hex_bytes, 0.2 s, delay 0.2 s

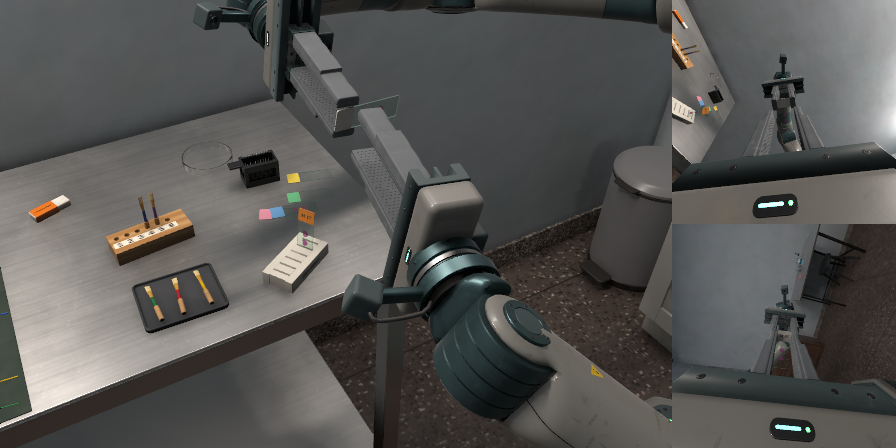R -1 353 607, 40 13 -91, -13 99 8, 26. L 27 362 565, -32 -12 94, 13 -99 -8, 38. Camera 678, -1 64 77, 100 2 0

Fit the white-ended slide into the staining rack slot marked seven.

7F97F87FB800800800D057B980788F80480D802B4B
